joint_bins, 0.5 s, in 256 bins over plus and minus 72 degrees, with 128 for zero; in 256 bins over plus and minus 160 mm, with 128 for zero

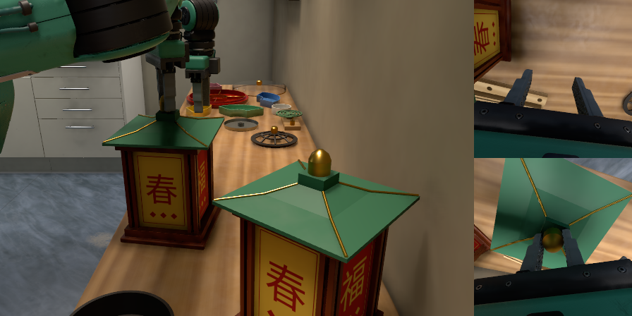R joints 103 2 -87 95 -77 92 -110, 454 132 274, -1 0 -100, -42 91 0, 28. L joints 111 65 -107 116 99 -88 39, 507 339 219, 0 0 -100, 18 98 0, 60. Torso joints 595. Base. Camera 582 -688 472, 1 93 -36, 100 -1 0

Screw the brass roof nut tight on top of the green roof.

136 128 120 128 135 120 228 55 128 128 128 128 128 128 128 138 128 128 128 128
